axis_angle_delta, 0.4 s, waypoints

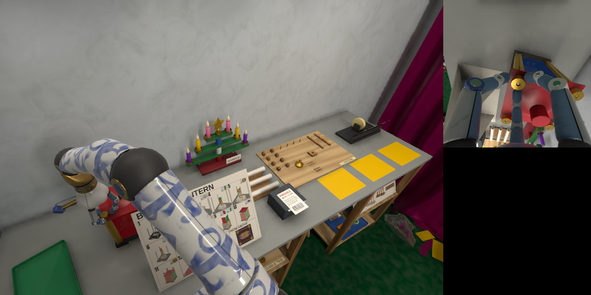R 569 282 201, -1 0 -100, 96 -28 -1, 30, tips 0 -23 147, 20 12 147, -20 11 147. Base. Camera 16 113 856, 68 -34 -65, -45 -89 0

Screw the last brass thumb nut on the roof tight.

position: 0.2 0.0 0.0; rotation: 0.01 0.00 1.00 54.8; thumb: 0.0 0.1 0.0; index: 0.0 0.1 0.0; middle: 0.0 0.0 0.0
base: 0.0 0.0 0.0
